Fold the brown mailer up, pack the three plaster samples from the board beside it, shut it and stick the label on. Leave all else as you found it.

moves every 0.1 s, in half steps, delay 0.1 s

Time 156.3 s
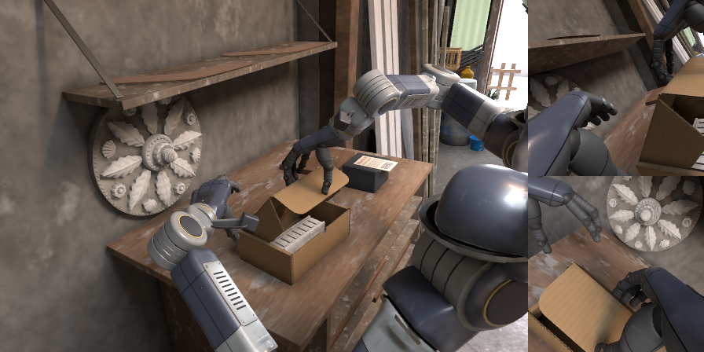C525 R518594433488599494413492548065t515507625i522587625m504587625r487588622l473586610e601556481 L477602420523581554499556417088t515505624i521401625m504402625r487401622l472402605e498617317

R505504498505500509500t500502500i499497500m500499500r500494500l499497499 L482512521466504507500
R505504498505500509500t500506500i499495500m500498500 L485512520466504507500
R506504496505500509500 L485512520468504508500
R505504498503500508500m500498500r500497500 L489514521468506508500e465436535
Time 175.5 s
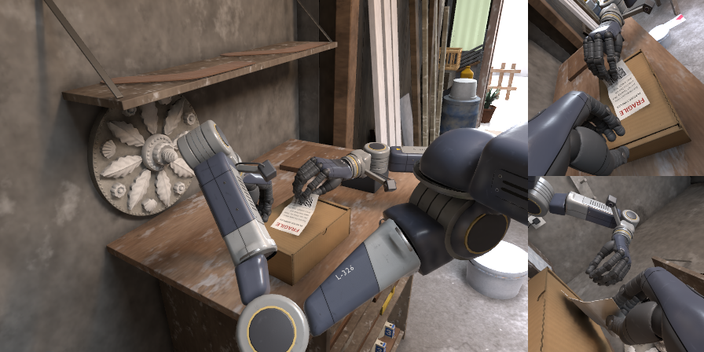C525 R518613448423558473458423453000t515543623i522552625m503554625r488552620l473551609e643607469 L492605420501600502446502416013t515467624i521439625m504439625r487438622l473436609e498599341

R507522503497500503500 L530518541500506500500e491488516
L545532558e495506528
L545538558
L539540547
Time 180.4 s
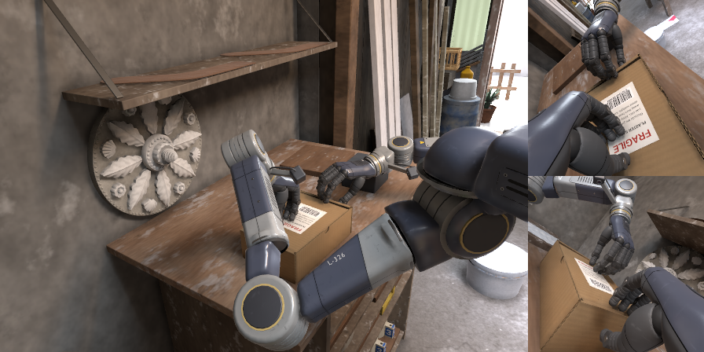C525 R536622463441577475430436470032t515523625i521570625m503571624r488570621l472572609e659595477 L508617440500600501444501417033t511487626i521439626m504438626r487438622l473436609e496602352

L535516541501500498500t502492500i500501499m500501499
Rm501498501 L537514542t504483500
L538514542t505494500i500499500r500503500l500503500
L544512545t505497501i500503500m500501501r500507500l500507500
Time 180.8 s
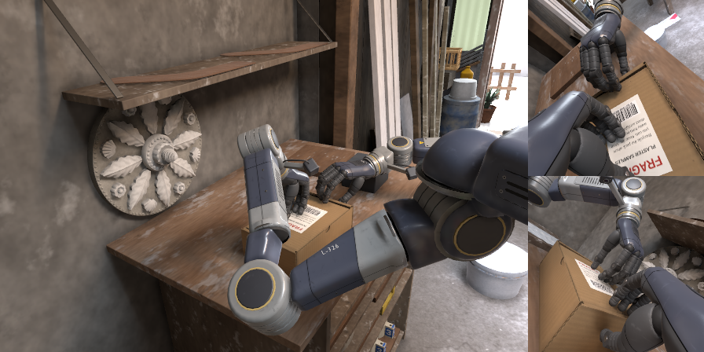C525 R536622463441577475429436470033t514522625i521570625m504571625r488570621l472572609e659596477 L515618447500600501444500417043t510503625i521446623m504443623r487440622l472438609e495601359

Rm500497501 L536500524t506485501i500505499m500501500
Rt501502499m500497501 L511484479t505478501m500502499r500497500l500497500
Rt501502499 L486476440m500502499e504500450
Ri500499500m500494500 L472484423t501490499e510504435
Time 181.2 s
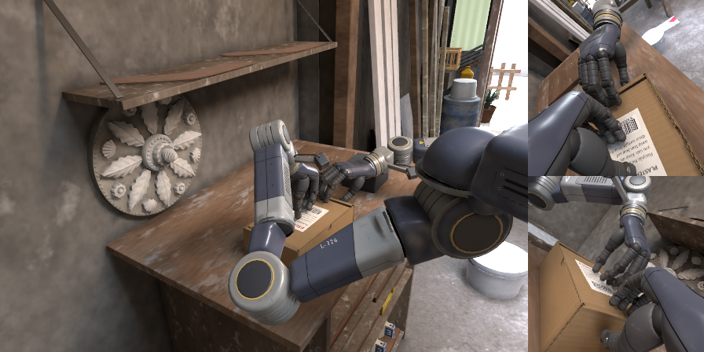C525 R536622463441577475430436469033t514523624i521570625m504572626r488570621l472572609e660596477 L516614442500600501444501417020t515482626i521449622m504444623r487439622l472437609e495601357

Rt501502500m500497500r500498500l500498500 L472504427t501483495
Rt501506499i500498499r500496500l500496500 L479526443t501486496i500499500m500500501
Rt501508499i500497500 L496530474t500493497m500499500
Rm500498500 L520516515t500499499m500499500
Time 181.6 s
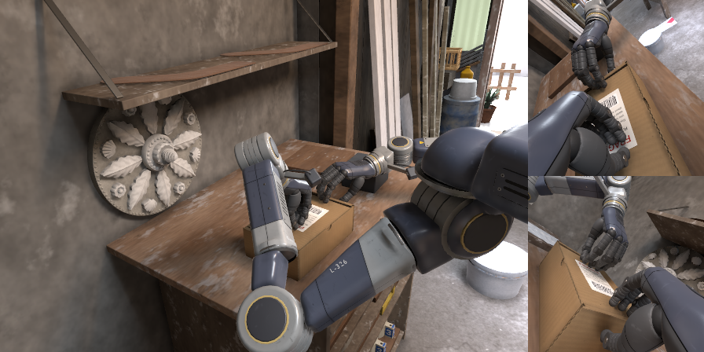C525 R536622463441577475430436469031t514524624i521569625m504572625r488568622l472569609e660595477 L513618433501600502444502417009t515470622i521449622m504444623r487438622l472436609e499606346

Ri500498500r500499500 L537508542t500499500m500499500
L542508550t501495499i500501499
L543510553t501491499i500508500m500512500r500512500l499507500e488494543
Rt501505499i500499500 L546510556t502484498i500505501m500502501r500503500
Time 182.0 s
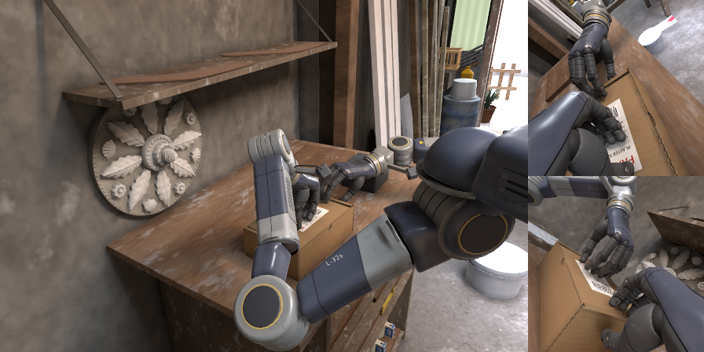C525 R536622463441577475429436469031t514524624i521569625m504572625r488568622l472568609e659595477 L520618441500600501444501417017t514481623i521451622m504446624r487441622l472438609e497604354

Rt501504500m500499500 L535510541t502489499i500497501m500497500r501497499l501498500
Rt501503500i500499500r500499500 L516510518t500495502i500488502m500490501r501494499l501495500
L505510504t500487501i500487502m500492501r500496500
Rt501502500i500499500 Lt500485501i500491502
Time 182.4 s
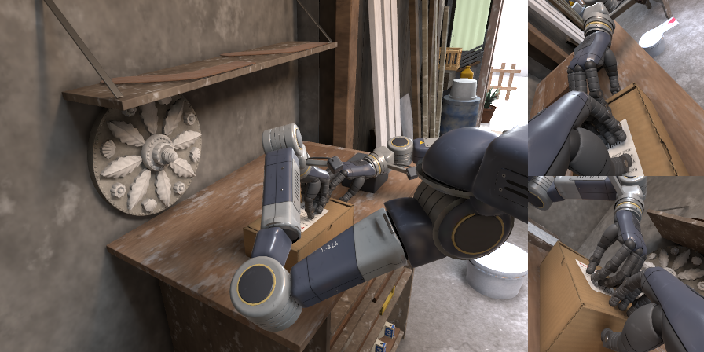C525 R536622463441577475430436469032t514524624i521570625m504573625r488569622l472568609e659595477 L524617446500600501444501417020t515477625i521443624m504441624r488439622l472437609e496603359

Rt501501500 Lt501484499m500498501
Ri500500499 L505514509t501483498
Rt501501500 L512516518t501482497
Rm500499500r500499500 L514516517t501483496
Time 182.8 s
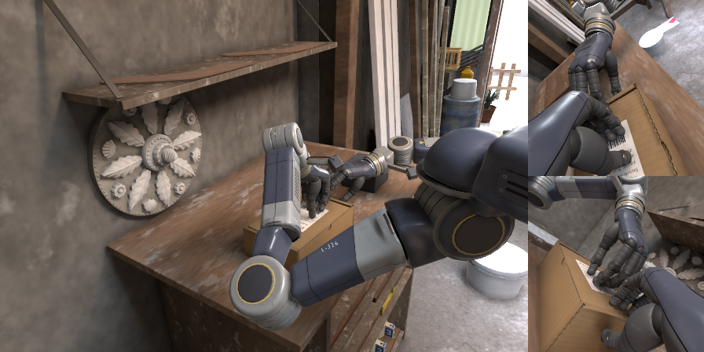C525 R536622463441577475429436469032t514524625i521570625m504573625r488568622l472568609e659595477 L525617447500600501444501417017t515471626i521439625m504439625r487438622l472437609e495602361

Rt502503499i500499500 L509516510503498499500t501484496
Rt502505499i500498500m500498500 Lt502487496
Rt502506499i500497500
Rt502506499m500497500
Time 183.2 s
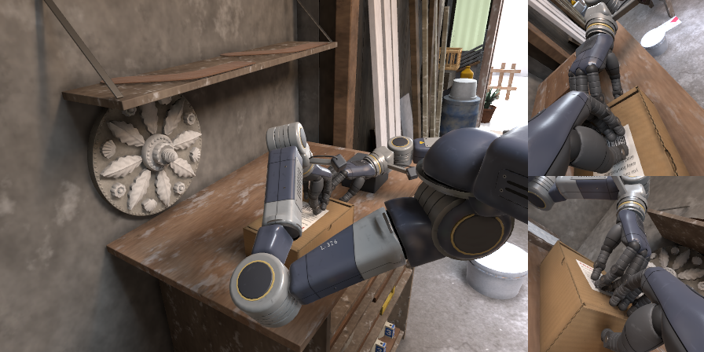C525 R536622463441577475429436469032t514525624i521570625m504573625r487569622l472568609e659595477 L526617448500600501445501417010t515464624i521439625m504439625r487438622l472437609e495602361

R502500501 L499492497t501499497i500494500m500493500r500494500l500493500
R512480512 L489456485501500498500t501510498i500485500m500487499r501491500l500486500
R523462523t501504499i500499500m500498500r500500499l500501500 L473434460503494499500t500523501i500483500m500482500r500485500l500485500e490470472
R528452525t500494500i500506500m500505500r500506500l500507501 L464444432503486499500t499521502m500488500r500487500l500489500e499482441
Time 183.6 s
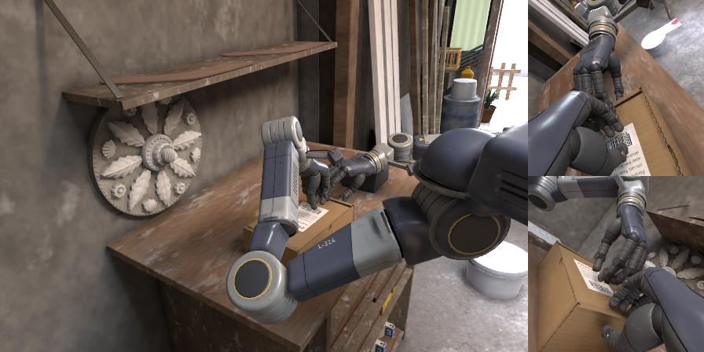C525 R538618466442578475429437469025t515529623i521568625m504570625r488568622l472569609e662592478 L522610444501600502446502416031t516472623i521426626m504426625r488429622l472424610e494599358

R534454523502502496500t500484501i500513500m500511500r500512500l500513501 L456462418503482499500t499513502e511498424
R536458524503506493500t500483501i500513500m500511500r500512500l500515500 L451474416503482497500
R537464526504508491500r500509500 L450478418503482497500t500502500
R537466526504510491500r500505500 L450478418503480499500
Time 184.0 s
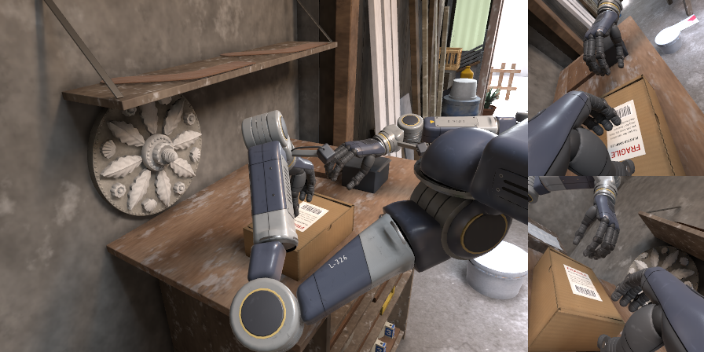C525 R547608473445581479424442471055t515512624i521582625m504582625r487582622l472585610e668582479 L510602424502600506460506408049t515485625i521421625m504420625r487420622l472419610e498601341

R539464525504510491500 L450476418502480501500e527502436
R539464525501510492500 L450476418503482499500e528496440
R537464525501510492500 L450476418503482499500
R537464525504508491500 L450476418501480498500
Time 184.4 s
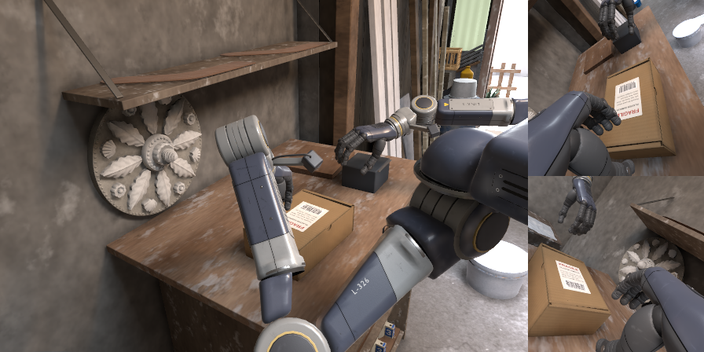C525 R555600479450585485418448476056t515511624i521582625m504583625r487583622l472586609e676571479 L498597406502600508474509404050t515485624i521421625m504420625r487420622l472419610e505601327

R531472520503506493500 L464482437501486498500
L485492470500494500500
L498498495
R502500501500500500500
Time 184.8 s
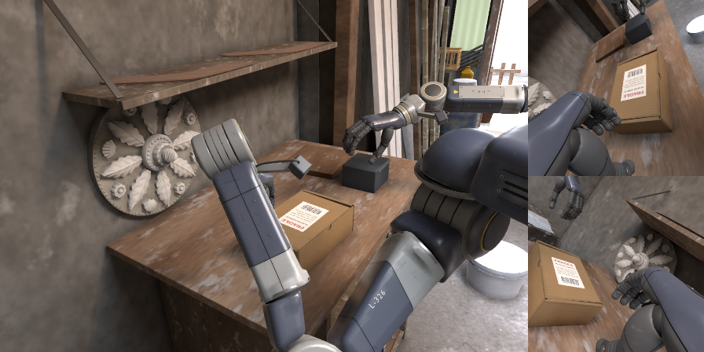C525 R558598480452586487416450478056t515511624i521582625m504583625r487583622l472586609e679566478 L494595400502600509479509403050t515485624i521421625m504420625r487420622l472419610e508601323

hold
hold
hold
R505498498
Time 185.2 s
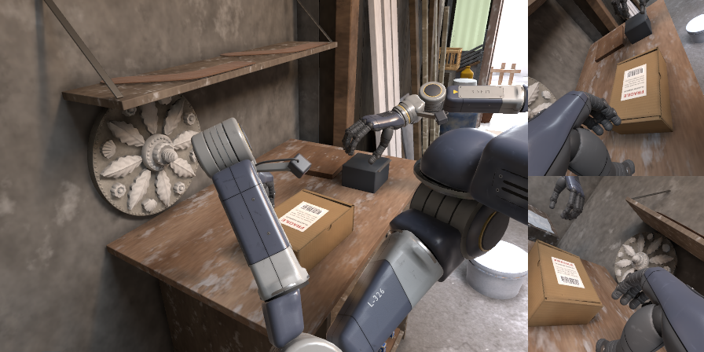C525 R558598481452587487416450478056t515511624i521582625m504583625r487583622l472586609e679566478 L494595400502600509479509403050t515485624i521421625m504420625r487420622l472419610e508601323

hold
hold
hold
hold
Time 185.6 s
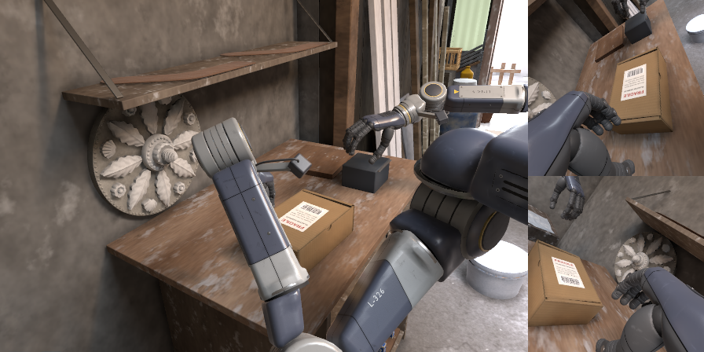C525 R558598481452587487416450478056t515511624i521582625m504583625r487583622l472586609e679566478 L494595400502600509479509403050t515485624i521421625m504420625r487420622l472419610e508601323

hold
hold
hold
hold
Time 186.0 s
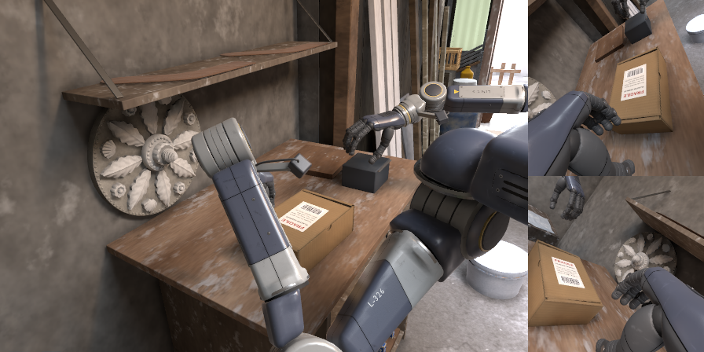C525 R558598481452587487416450478056t515511624i521582625m504583625r487583622l472586609e679566478 L494595400502600509479509403050t515485624i521421625m504420625r487420622l472419610e508601323

hold
hold
hold
hold
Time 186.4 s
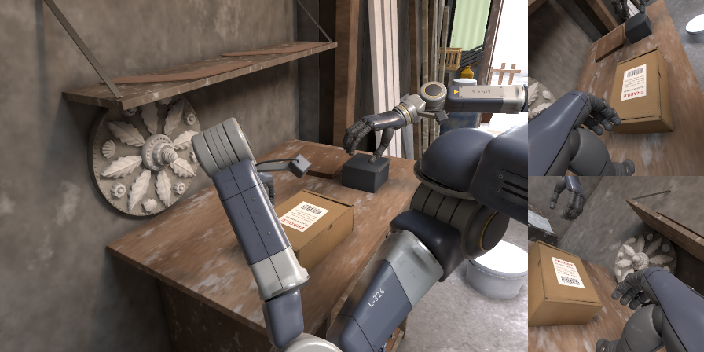C525 R558598481452587487416450478056t515511624i521582625m504583625r487583622l472586609e679566478 L494595400502600509479509403050t515485624i521421625m504420625r487420622l472419610e508601323

done
